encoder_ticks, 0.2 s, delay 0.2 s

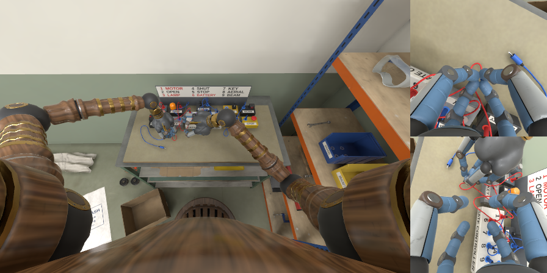R joints 56 26 -94 121 37 -71 80, 577 87 217, 33 63 -71, 88 -47 0, 58, tips 0 -39 179, 39 0 179, 0 39 179, -39 0 179. L joints 53 77 -117 102 81 -63 31, 590 226 99, -10 -17 -98, -94 35 3, 7, tips 0 15 177, 11 1 175, -1 -12 175, -16 -3 177. Torso joints 572. Base. Head 0 60. Camera 103 2 920, 50 0 -87, 0 -100 0
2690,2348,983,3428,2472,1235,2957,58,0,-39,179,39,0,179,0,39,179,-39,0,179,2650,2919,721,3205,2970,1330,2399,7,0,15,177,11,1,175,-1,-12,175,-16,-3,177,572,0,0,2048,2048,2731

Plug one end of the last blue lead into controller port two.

2688,2349,984,3429,2472,1234,2958,58,0,-40,179,40,0,179,0,39,179,-40,0,179,2682,2888,779,3152,3111,1301,2730,0,0,8,174,4,0,171,0,-5,171,-6,0,171,571,0,0,2048,2049,2731
